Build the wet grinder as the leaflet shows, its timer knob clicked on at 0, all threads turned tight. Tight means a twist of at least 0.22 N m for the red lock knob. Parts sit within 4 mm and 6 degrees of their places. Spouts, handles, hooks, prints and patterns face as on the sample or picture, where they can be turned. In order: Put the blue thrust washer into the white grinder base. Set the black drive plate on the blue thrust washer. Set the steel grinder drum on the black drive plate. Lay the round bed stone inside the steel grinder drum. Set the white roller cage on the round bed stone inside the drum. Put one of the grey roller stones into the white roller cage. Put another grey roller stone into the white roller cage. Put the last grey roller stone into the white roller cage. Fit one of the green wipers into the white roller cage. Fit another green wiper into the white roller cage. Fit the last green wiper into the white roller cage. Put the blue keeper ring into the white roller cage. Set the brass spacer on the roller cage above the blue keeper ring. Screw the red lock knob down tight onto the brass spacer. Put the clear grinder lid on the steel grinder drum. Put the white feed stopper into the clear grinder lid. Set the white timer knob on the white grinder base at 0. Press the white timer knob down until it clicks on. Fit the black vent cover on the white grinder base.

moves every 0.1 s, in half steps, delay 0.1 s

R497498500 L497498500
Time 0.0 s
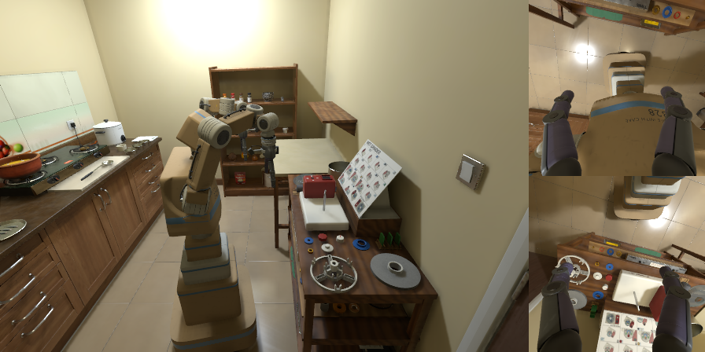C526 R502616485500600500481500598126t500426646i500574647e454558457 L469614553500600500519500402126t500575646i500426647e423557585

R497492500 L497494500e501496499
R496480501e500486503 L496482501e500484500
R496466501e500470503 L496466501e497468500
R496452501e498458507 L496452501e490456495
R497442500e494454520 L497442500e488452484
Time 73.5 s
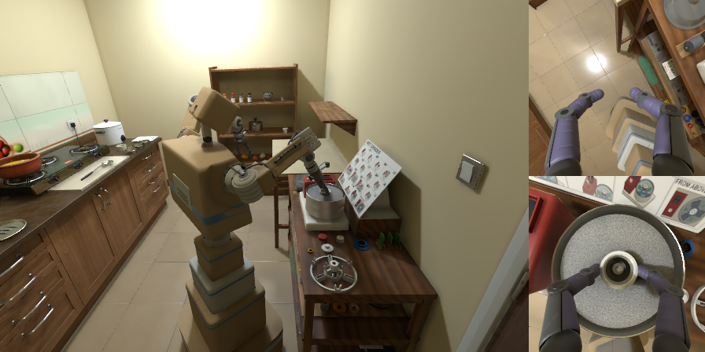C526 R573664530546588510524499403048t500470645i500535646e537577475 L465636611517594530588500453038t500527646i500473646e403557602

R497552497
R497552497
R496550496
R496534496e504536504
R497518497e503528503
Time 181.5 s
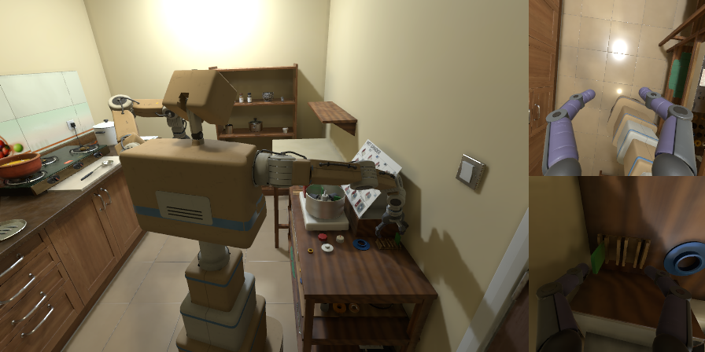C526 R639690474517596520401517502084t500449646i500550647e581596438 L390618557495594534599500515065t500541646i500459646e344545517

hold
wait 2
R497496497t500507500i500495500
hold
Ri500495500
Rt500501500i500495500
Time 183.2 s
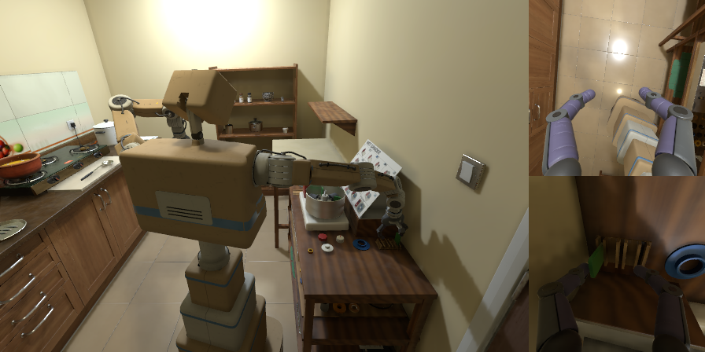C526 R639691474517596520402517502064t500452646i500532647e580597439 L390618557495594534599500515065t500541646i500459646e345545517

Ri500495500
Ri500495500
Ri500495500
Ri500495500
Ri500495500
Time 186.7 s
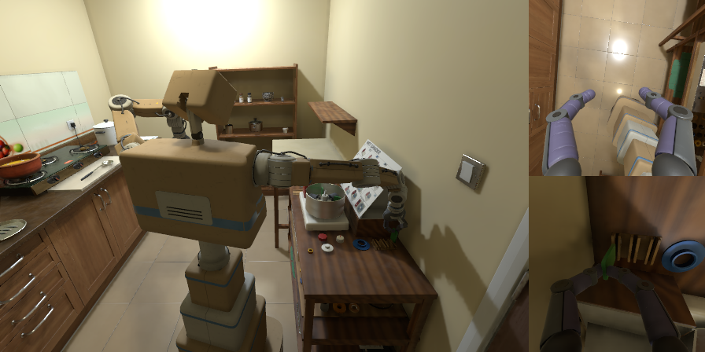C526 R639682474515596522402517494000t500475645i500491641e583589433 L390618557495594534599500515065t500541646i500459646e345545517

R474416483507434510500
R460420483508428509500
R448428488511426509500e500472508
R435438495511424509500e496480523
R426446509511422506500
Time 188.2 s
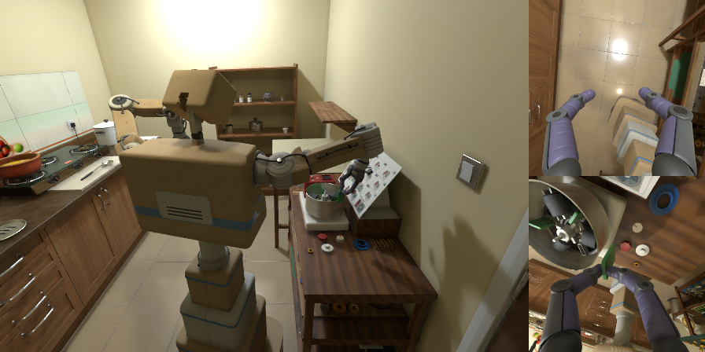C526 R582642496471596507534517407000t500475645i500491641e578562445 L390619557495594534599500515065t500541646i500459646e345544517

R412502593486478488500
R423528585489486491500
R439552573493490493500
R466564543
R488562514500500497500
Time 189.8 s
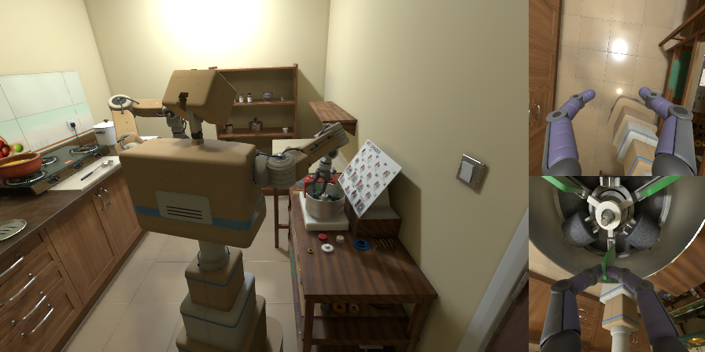C526 R562661518481598493549504413000t500475645i500491641e563571472 L390619557495594534599500515065t500541646i500459646e344544517

R499498496
hold
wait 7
R496504493515500510500
R495508491528502518500
R497504491522502515500
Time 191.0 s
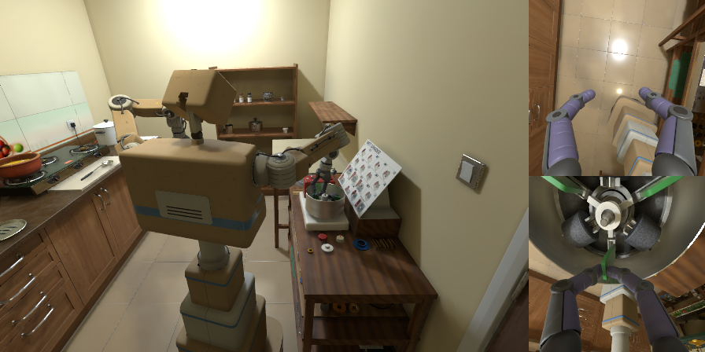C526 R562662518477597500549511414000t500475645i500491641e570572465 L389619558495594534599500515065t500541646i500459646e344544517

hold
R496498498
hold
hold
hold
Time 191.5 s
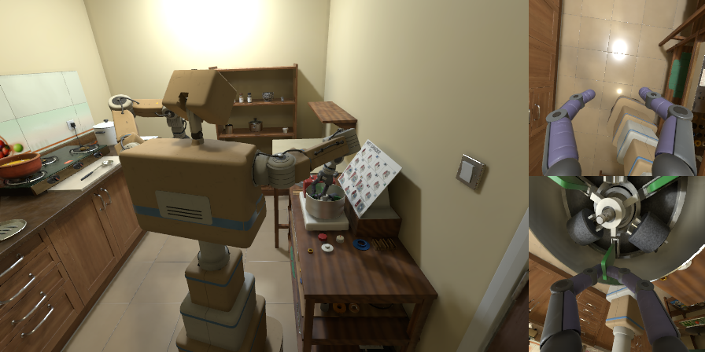C526 R561662518472596506548519414000t500475645i500491641e572573462 L390619557495594534599500515065t500541646i500459646e345544517

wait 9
Rt500525490i500471475
hold
hold
R499500499501504499500
R500504500502506496500
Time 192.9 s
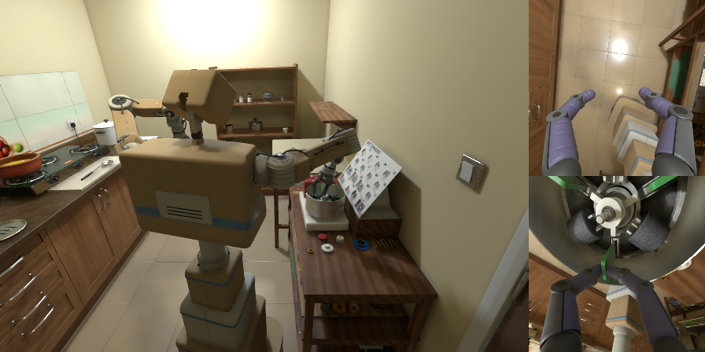C526 R561662518472596506548519414000t500475645i500491641e572573462 L390619557495594534599500515065t500541646i500459646e344544517

R500506500
R499506499
R497504497
hold
hold
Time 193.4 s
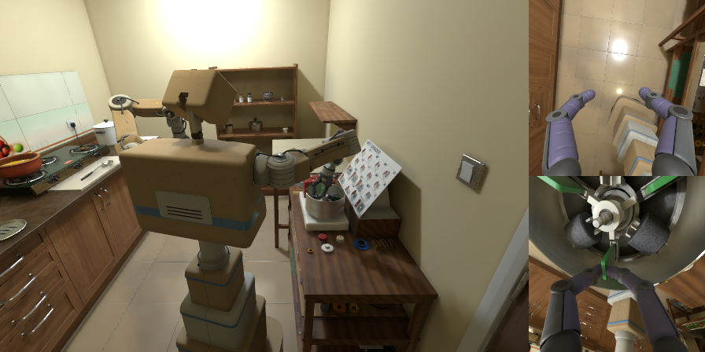C526 R562664518474596507546519413000t500475645i500491641e572574462 L390619557495594534599500515065t500541646i500459646e344544517

hold
R499502499
R499508499
R499510499
R497510497
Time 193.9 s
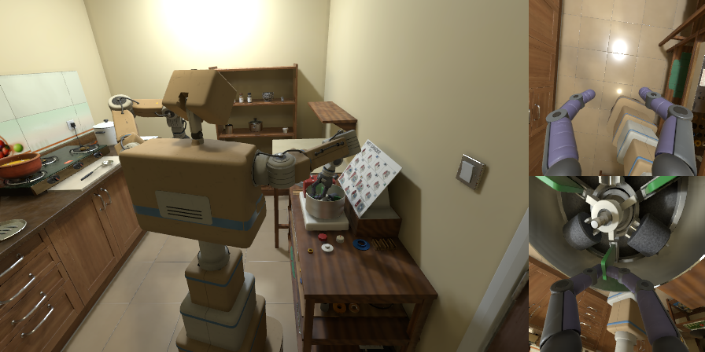C526 R562666518474596507546519413000t500475645i500491641e572575462 L390619557495594534599500515065t500541646i500459646e345544517

R497506497
hold
hold
Rt500519493i500477482
Rt500507498i500492495
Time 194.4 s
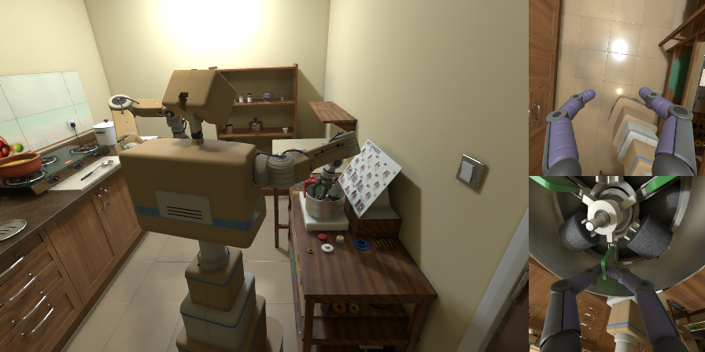C526 R562667518474596507546519413000t500475645i500491641e572576462 L390619557495594534599500515065t500541646i500459646e344544517

Rt500499500i500501500
Rt500497500i500503500
Rt500496500i500505500
Rt500483500i500535503
Rt500480501i500542504
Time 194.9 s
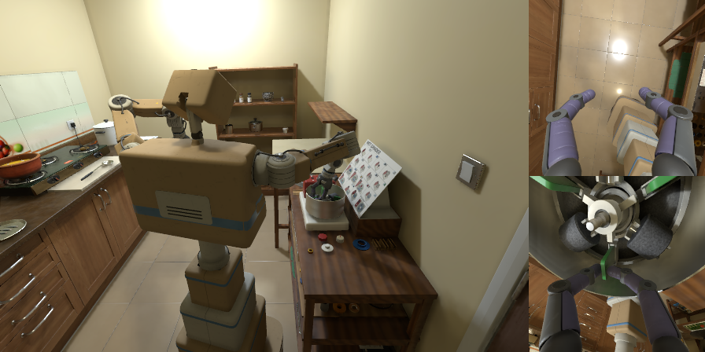C526 R562667518474596507546519413018t500466645i500501643e572576462 L390619557495594534599500515065t500541646i500459646e344544517

Rt500488501i500533504
Rt500500501i500518502
Rt500507500i500514501
R500498492500502500500t500509500i500513501
Rt500508500i500513500
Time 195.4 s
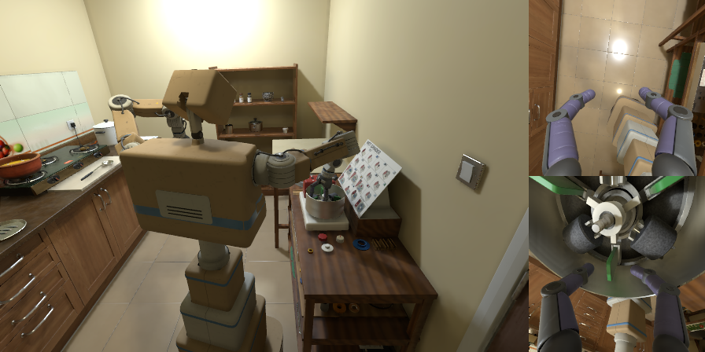C526 R561667519474596507546519413053t500460646i500530647e572576463 L390619557495594534599500515065t500541646i500459646e344544517

R499498490i500512500
R499496490t500502500i500512500
R499494487
hold
Ri500511499
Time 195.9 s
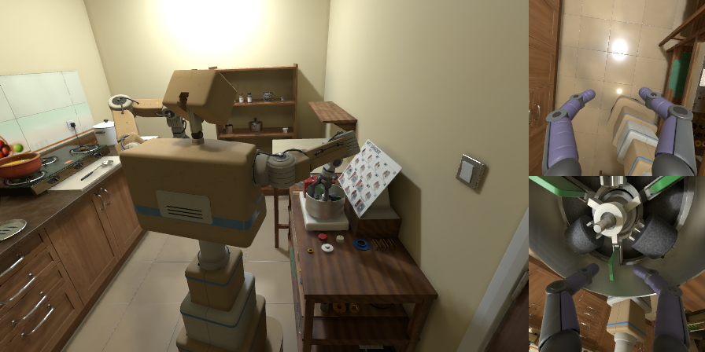C526 R561666519474596507547520414052t500465646i500533647e572576463 L390619557495594534599500515065t500541646i500459646e344544516

hold
hold
hold
hold
Ri500512500
hold
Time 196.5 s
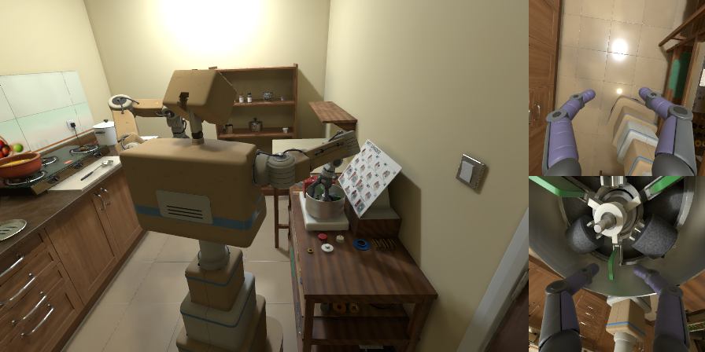C526 R561666519473596507547520414052t500465646i500533647e572575463 L390619557495594534599500515065t500541646i500459646e344544516

Ri500512499
hold
hold
hold
hold
Ri500512500
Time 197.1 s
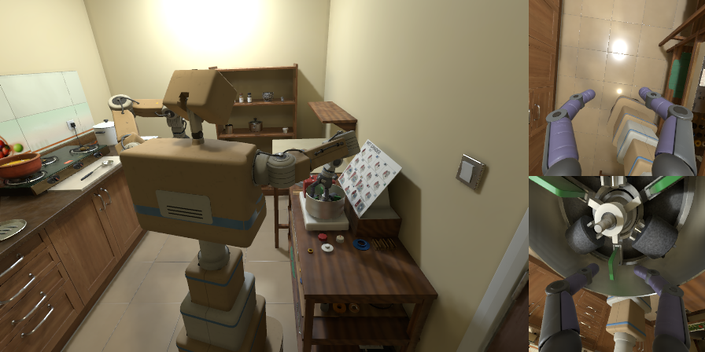C526 R561666519473596507547520414052t500465646i500534646e572575463 L390619557495594534599500515065t500541646i500459646e344544516

hold
hold
hold
hold
hold
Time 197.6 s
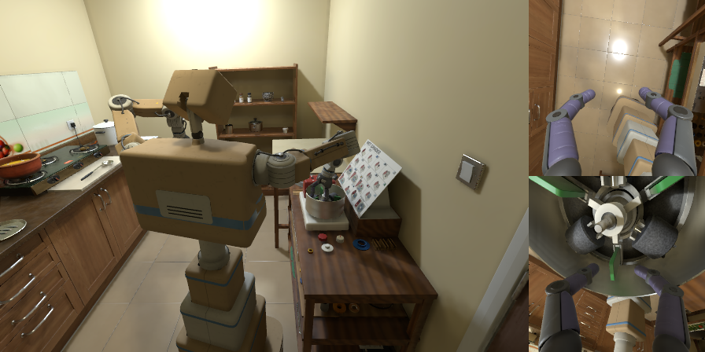C526 R561666519473596507547520414053t500465646i500535647e572575463 L390619557495594534599500515065t500541646i500459646e344544516

hold
hold
R499496487t500502500i500509500
R499478487t500504499i500497499
R500458489t500514497i500481496
R506436500499504493500t500524493i500467489
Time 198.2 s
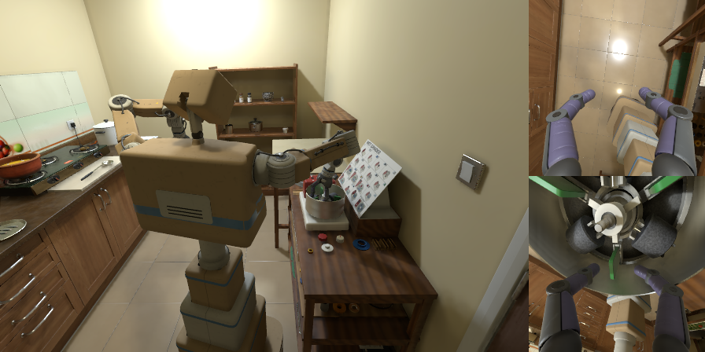C526 R562664519474596507547519414046t500468646i500530646e572573461 L390619557495594534599500515065t500541646i500459646e344544516

R515424516495506486500t500496501i500505501
R531446537491506476500
R542486548490506468500
R543520550491506470500
R535544538494506476500t500499500
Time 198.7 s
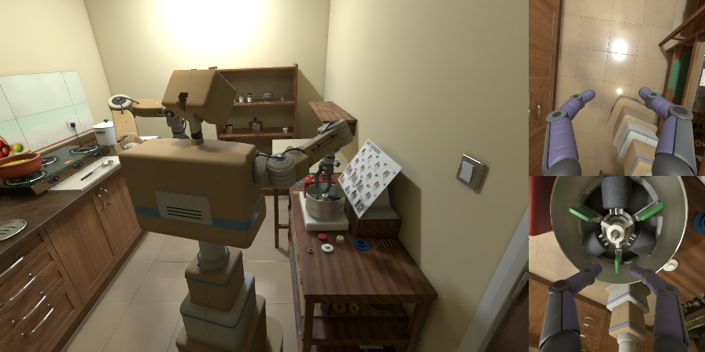C526 R570654526491600502545506411046t500468646i500530646e560568475 L390619557495594534599500515065t500541646i500459646e345544517

R522556521496502484500
R507556504e474556527
R500550497
R500538494
R499520496
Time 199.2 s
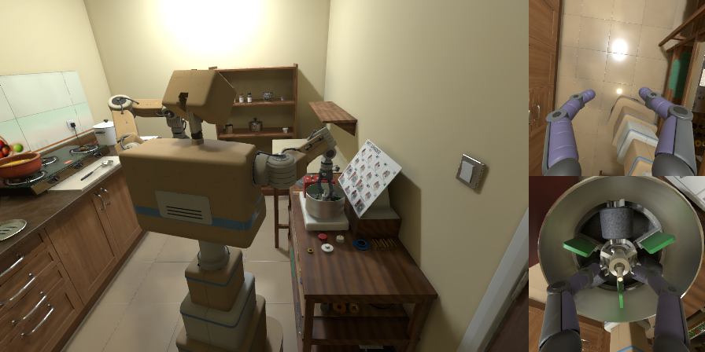C526 R574667531500600500544500410048t500467646i500532646e554580481 L390619557495594534599500515065t500541646i500459646e344544517

hold
hold
hold
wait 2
R499498493
hold
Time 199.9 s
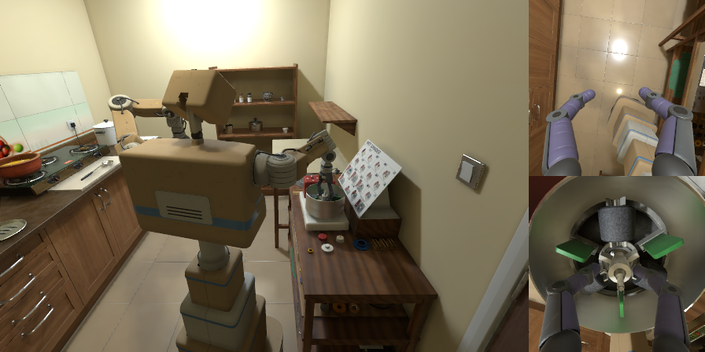C526 R574669531500600500544500410048t500467646i500532646e554580481 L390619557495594534599500515065t500541646i500459646e344544517

hold
hold
Rt500505500i500495500
hold
Rt500505500
Rt500505500i500496500
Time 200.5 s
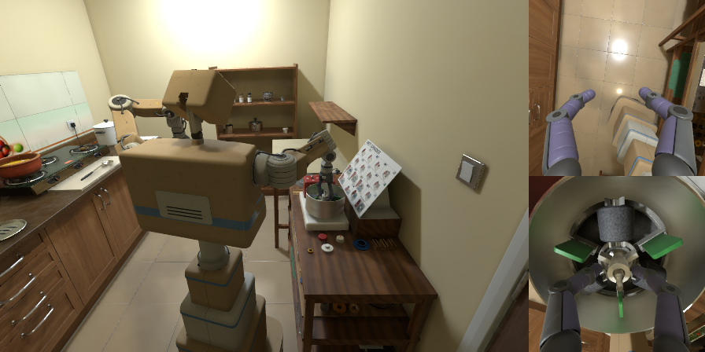C526 R574669530500600500544500410040t500472646i500528646e554580481 L390619557495594534599500515065t500541646i500459646e344544517

Rt500505500i500496500
Rt500505500i500496500
Rt500505500i500501500
Rt500505500i500501500
Rt500502500
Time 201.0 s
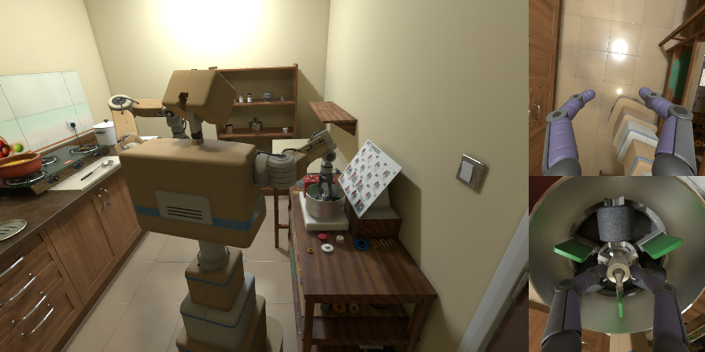C526 R574669530500600500544500410030t500480646i500526647e554580481 L390619557495594534599500515065t500541646i500459646e344544517

Rt500511496i500482495
Rt500522489i500465485
Rt500530483i500455475
Rt500529484i500457476
Rt500529484i500456475
Rt500529485
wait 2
R497496494500502500500
R497496494500504500500
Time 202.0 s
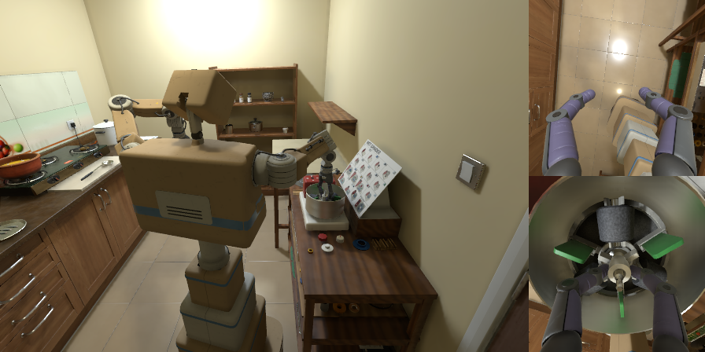C526 R574669530500600500543500410025t500483645i500524646e554580481 L390619557495594534599500515065t500541646i500459646e344544517

R497496494500506500500
R499496496500508500500
R499496496501508499500
R497494494501508499500
R497494494501506501500
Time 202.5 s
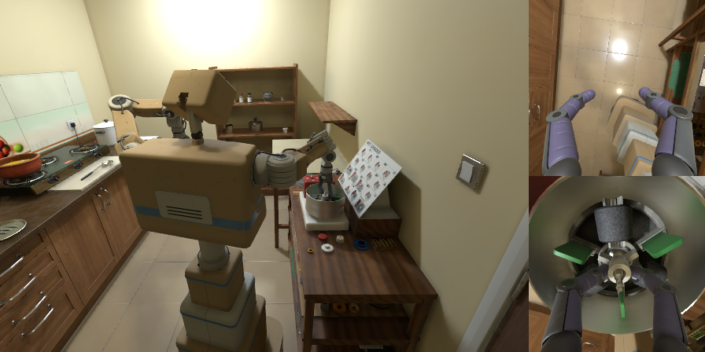C526 R574669530501600500538500408025t500483645i500524646e555580481 L390619557495594534599500515065t500541646i500459646e344544517

R499496496501506501500
hold
hold
hold
Rt500518492i500471488
